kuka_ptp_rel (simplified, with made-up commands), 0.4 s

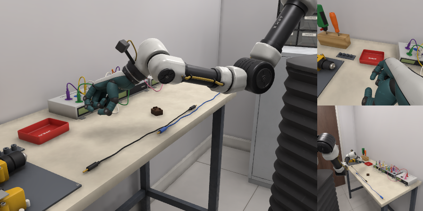R joints 33 0 74 -23 -62 78, 668 -277 90, 51 25 -82, 45 -89 1, 10, tips 18 29 107, 18 64 108, 7 43 74, -10 40 66, -21 39 60. Torso joints 362. Base. Camera 871 495 390, -43 -84 -33, -89 46 -1

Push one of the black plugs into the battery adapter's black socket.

PTP_REL {A1 5.02, A2 -6.88, A3 -15.73, A4 -10.53, A5 5.68, A6 7.04}
GRIP(10.3)
